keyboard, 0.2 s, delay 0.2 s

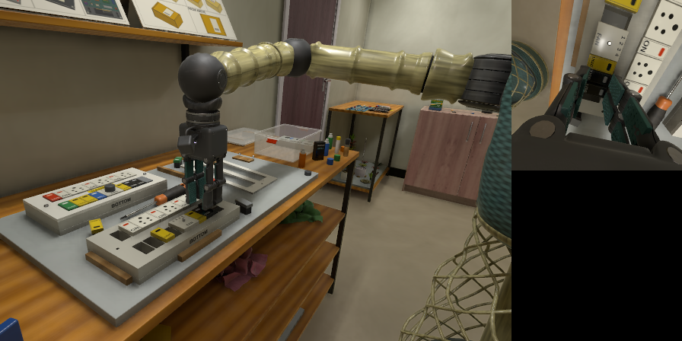R -93 265 576, 1 100 0, -85 0 53, 32. Base. Camera 1138, 2 34 94, 100 -5 0

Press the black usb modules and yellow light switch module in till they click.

> f5 x18
